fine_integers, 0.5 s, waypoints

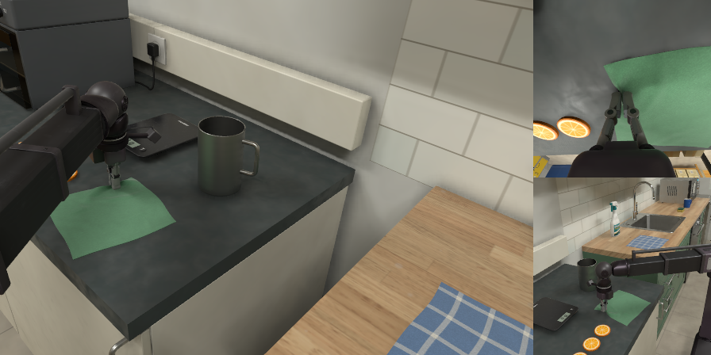R 523 -608 873, 7 -2 -100, -98 20 -7, 2. Camera -189 -206 1398, 51 -68 -53, -76 -65 9
52347,-60784,87299,-19593,24039,-872,191

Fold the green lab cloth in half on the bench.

51071,-59248,89073,-17821,21878,-4981,0
